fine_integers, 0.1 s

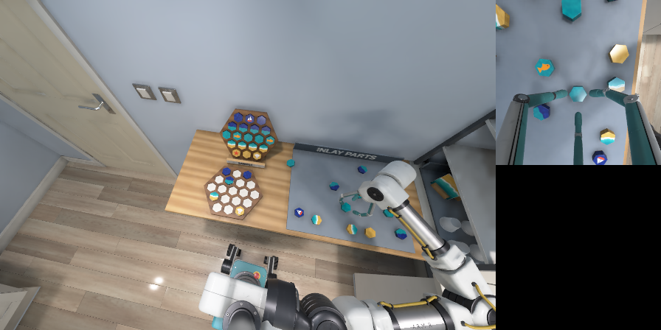R 478 -364 64, -1 0 -100, -90 44 1, 52, tips 0 -32 199, 28 16 200, -28 16 200. Base. Camera 130 7 879, 46 13 -88, 26 -97 -1
47825,-36398,6438,16523,-26629,-57,5181,0,-3233,19936,2776,1621,19954,-2813,1615,19986,0,0,0

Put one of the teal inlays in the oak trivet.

47818,-36443,4898,16479,-26687,17,5204,0,-3189,19932,2752,1600,19951,-2829,1614,19982,5,-18,1
